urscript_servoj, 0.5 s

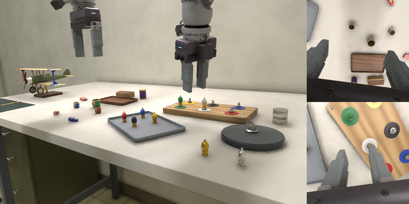R joints -10 56 16 54 11 43 107, 622 -56 92, 16 17 -97, 96 -26 11, 36. L joints 6 20 30 81 0 49 -6, 485 234 188, 0 0 -100, 0 100 0, 94. Torso joints 694. Camera 103 -427 188, 68 70 -21, 71 -71 -4
servoj([-0.1792, 0.9747, 0.2822, 0.9445, 0.1980, 0.7577, 1.8755]) # right
rq_move(157) # right
servoj([0.1067, 0.3428, 0.5239, 1.4122, 0.0004, 0.8635, -0.1069]) # left
rq_move(0) # left
set_torso([0.694])

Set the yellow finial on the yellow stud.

servoj([-0.1548, 0.6797, 0.5828, 1.2411, 0.8093, 0.6554, 1.1765]) # right
servoj([0.1056, 0.3457, 0.5230, 1.4093, -0.0003, 0.8639, -0.1056]) # left
